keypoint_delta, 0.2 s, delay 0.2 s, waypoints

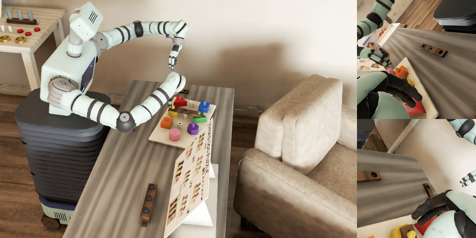R -42 1124 1550, 1 100 0, -25 1 97, 49, tips 13 9 105, 18 70 105, 4 71 106. L -20 1098 1854, 0 100 0, 29 0 96, 46, tips 13 -10 105, 18 -68 106, 4 -69 106. Base. Camera 1260, 0 62 78, 100 -1 0

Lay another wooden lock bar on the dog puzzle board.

R434527513522501520476500482t500502500i500498500m500498500 L500500501501501504499500495t500500500i500500500m499500500 B500501500
